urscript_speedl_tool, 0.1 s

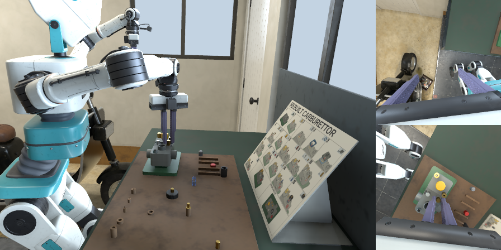R -62 343 930, 0 100 0, 94 0 33, 17. L -279 137 1450, 0 100 0, 22 0 -98, 128. Base. Camera 455, 1 29 96, 100 -2 0

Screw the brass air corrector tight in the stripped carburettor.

speedl(in_tool([-0.001, 0.002, -0.004, 0.00, 0.00, -0.06]), a=5) # right
rq_move(255) # right
speedl(in_tool([0.000, 0.000, 0.000, 0.00, 0.00, 0.00]), a=5) # left
rq_move(0) # left
set_base([0.000, 0.000, 0.00])
